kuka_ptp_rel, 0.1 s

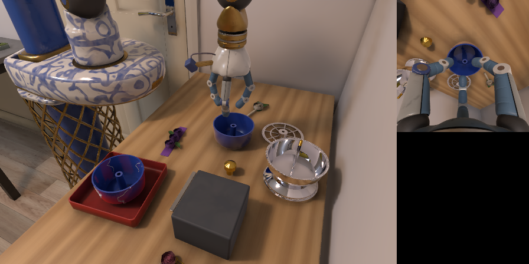R joints 17 31 17 114 -14 37 -92, 475 -24 924, -1 0 -100, -18 98 0, 41, tips 0 -29 147, 24 14 147, -25 14 147. Torso joints 582. Base. Camera 643 -525 1256, -35 70 -62, 90 43 -3

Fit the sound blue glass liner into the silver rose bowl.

PTP_REL {A1 -0.85, A2 1.39, A3 -0.44, A4 -0.35, A5 -0.52, A6 -1.02, A7 0.85}
GRIP(40.5)
